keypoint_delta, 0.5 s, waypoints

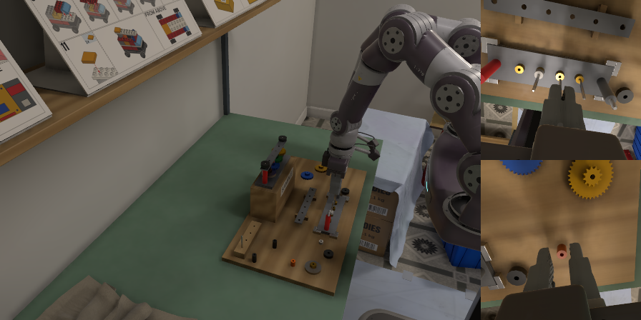R 328 735 1075, 0 100 0, 39 0 92, 21. L 271 688 913, 0 100 0, 39 0 92, 2. Base. Camera 789, 0 54 84, 100 1 0

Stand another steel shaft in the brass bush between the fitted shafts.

R500500500500501501500501501 L501506499498501496501501504 B500500500
